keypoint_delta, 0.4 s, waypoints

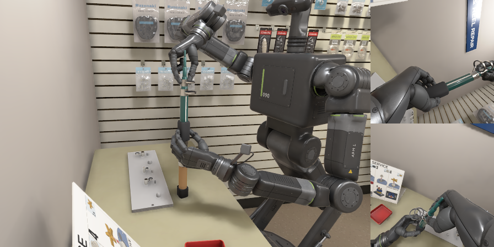R -2 89 688, 8 95 -29, -96 -1 -27, 5, tips 15 33 124, 16 61 125, 7 45 63, -10 43 56, -22 42 51. L -1 255 678, -41 -40 82, 89 1 45, 28, tips 15 -22 125, 22 -65 126, 4 -65 126, -12 -65 122, -27 -62 109. Base. Camera 1285, 1 31 95, 100 -2 0

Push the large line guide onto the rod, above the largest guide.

R500510500497500501505501503t505534483i506465481m500500500r500499501l500500500 L500501499487500494513500507t500478494i499515495m500506498r500502499l501500500 B500500500
